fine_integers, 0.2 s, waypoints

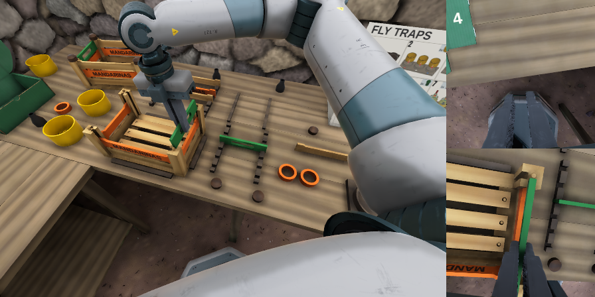R 515 -31 143, -8 -12 -99, -56 -81 15, 7. L 381 437 218, 0 0 -100, 82 -57 0, 18. Base. Head -18 54. Camera 124 -21 558, 55 -19 -81, -32 -95 0
51471,-3091,14304,28647,-8919,-682,707,38108,43741,21788,27825,14528,37,1777,0,0,0,-3228,9484

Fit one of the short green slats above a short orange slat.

51451,-3292,13762,29524,-9195,-252,0,38137,43733,21778,27838,14536,46,1777,-7,0,3,-3224,9477
